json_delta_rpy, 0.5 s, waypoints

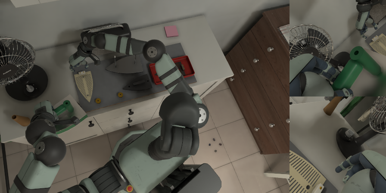R 595 33 94, -7 1 -100, 32 95 -2, 34, tips 12 7 104, 12 71 105, 5 37 62, -9 34 55. L 375 220 304, 0 0 -100, -99 12 0, 18, tips 14 -25 104, 15 -56 105, 4 -54 105, -11 -52 102. Base. Camera 87 116 1016, 20 -27 -94, -60 -79 10

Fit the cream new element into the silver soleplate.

{"right": {"position": {"x": 8.8, "y": -4.2, "z": -61.1}, "rotation": {"roll": 0.0, "pitch": -0.2, "yaw": -0.1}, "thumb": {"thumb_x": 0.0, "thumb_y": 1.0, "thumb_z": 0.0}, "index": {"index_x": 0.0, "index_y": -0.6, "index_z": 0.0}, "middle": {"middle_x": 0.0, "middle_y": 0.2, "middle_z": -0.2}, "ring": {"ring_x": 0.0, "ring_y": 0.0, "ring_z": 0.1}}, "left": {"position": {"x": -0.6, "y": -0.4, "z": 1.0}, "grip": 0.03, "thumb": {"thumb_x": 1.1, "thumb_y": -32.0, "thumb_z": -15.9}, "index": {"index_x": 1.7, "index_y": 21.5, "index_z": -8.2}, "middle": {"middle_x": -0.1, "middle_y": 8.6, "middle_z": -3.3}, "ring": {"ring_x": 0.1, "ring_y": 2.4, "ring_z": -0.7}}}
